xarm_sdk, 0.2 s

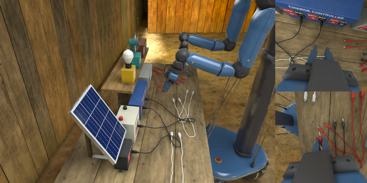R 407 -128 103, -5 25 -97, 98 21 0, 12. L 511 222 124, 34 0 -94, 0 -100 0, 28. Base. Camera 484 1347 769, 15 -84 -51, -99 -17 -1
right.set_servo_cartesian([407.3, -127.7, 103.1, -179.9, -14.9, 101.9])
right.set_gripper_position(108)
left.set_servo_cartesian([511.2, 221.9, 123.5, -179.9, -19.9, 0.0])
left.set_gripper_position(255)
base.move(0.0, 0.0, 0.0)

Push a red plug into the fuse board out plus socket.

right.set_servo_cartesian([422.2, -114.1, 103.2, -179.9, -15.0, 88.9])
right.set_gripper_position(0)
left.set_servo_cartesian([511.4, 222.0, 123.6, -179.9, -19.9, 0.0])
base.move(-0.1, 0.0, 0.0)
